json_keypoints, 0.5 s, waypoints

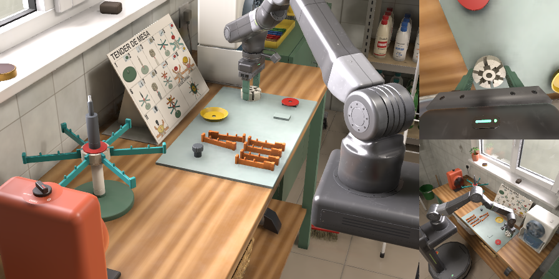R 512 -505 27, 0 0 -100, 14 99 0, 68. Base. Camera 2 1255 859, 31 -82 -49, -94 -35 1
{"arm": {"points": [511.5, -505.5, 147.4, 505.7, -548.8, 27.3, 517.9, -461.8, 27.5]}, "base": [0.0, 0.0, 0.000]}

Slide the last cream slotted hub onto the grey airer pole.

{"arm": {"points": [517.2, -480.0, 201.0, 511.7, -518.5, 81.0, 522.0, -441.2, 81.1]}, "base": [0.0, -0.1, 0.000]}
